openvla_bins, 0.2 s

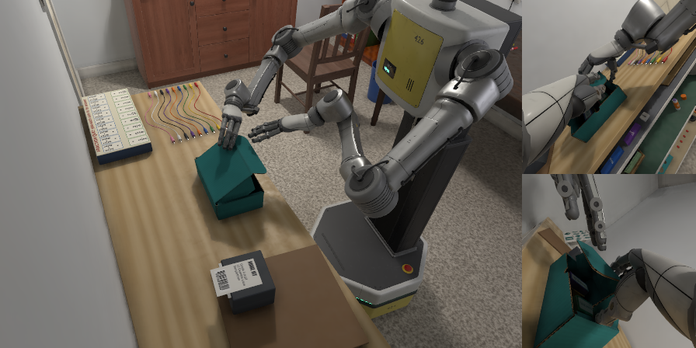R -112 -92 1241, -28 96 -2, 15 3 -99, 86, tips 11 2 134, 25 105 135, 6 104 135, -11 104 131. L 70 -98 1260, -27 70 66, 96 18 20, 39, tips 30 -104 101, 29 -155 104, 5 -165 110, -19 -153 109. Base. Camera 911, 3 -72 -69

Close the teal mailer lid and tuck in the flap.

128 128 128 129 128 128 220 128 127 128 128 128 128 128 128 128 128 128 128 128 128 128 128 128 128 98 128 128 128 128 128 128 128 128 128 128 128 128 128 128 128
